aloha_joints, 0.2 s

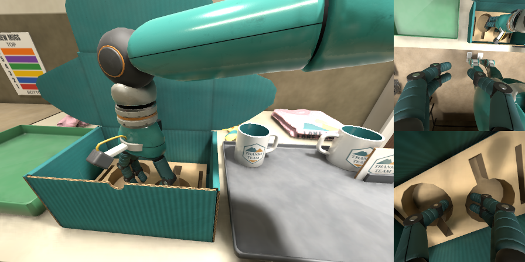R joints 86 8 -79 72 76 -79 13, 408 129 32, 0 4 -100, 37 93 4, 39, tips 0 -29 145, 12 28 147, -12 28 147. L joints 71 97 -27 129 -60 105 -31, 288 310 348, 1 0 -100, 0 -100 0, 29, tips 0 24 145, 12 -23 146, -12 -23 146. Torso joints 478. Base. Head 6 29. Camera 199 9 279, 87 9 -48, 10 -100 0
[1.244, 1.697, -0.470, 2.258, -1.039, 1.841, -0.539, 0.23, 0.000, 0.024, 0.145, 0.012, -0.023, 0.146, -0.012, -0.023, 0.146, 1.499, 0.142, -1.378, 1.256, 1.335, -1.379, 0.225, 0.31, 0.000, -0.029, 0.145, 0.012, 0.028, 0.147, -0.012, 0.028, 0.147, 0.478, 0.000, 0.000, 0.000, 0.098, 0.498]

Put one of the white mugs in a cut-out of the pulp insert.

[1.244, 1.697, -0.470, 2.258, -1.039, 1.841, -0.538, 0.24, 0.000, 0.024, 0.145, 0.012, -0.023, 0.146, -0.012, -0.023, 0.146, 1.512, 0.151, -1.366, 1.273, 1.344, -1.395, 0.232, 0.31, 0.000, -0.029, 0.145, 0.012, 0.028, 0.147, -0.012, 0.028, 0.146, 0.478, 0.000, 0.000, 0.000, 0.097, 0.497]
